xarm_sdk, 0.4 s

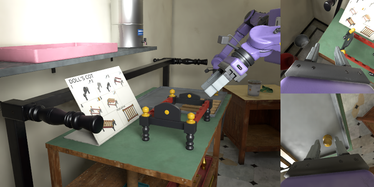R 172 -648 798, 0 0 -100, -67 -74 0, 48. L 542 259 1027, 70 -10 -71, -14 -99 0, 50. Base. Camera 793 993 1204, -5 -97 -25, -100 5 -1
right.set_servo_cartesian([172.3, -647.6, 797.7, 179.9, 0.2, -42.1])
right.set_gripper_position(435)
left.set_servo_cartesian([542.0, 258.5, 1027.2, 179.9, -44.8, -7.8])
left.set_gripper_position(455)
base.move(0.0, 0.0, 0.0)

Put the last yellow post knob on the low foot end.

right.set_servo_cartesian([172.0, -648.1, 791.1, 179.8, 0.1, -42.2])
left.set_servo_cartesian([542.0, 258.8, 1027.2, 179.8, -44.8, -7.8])
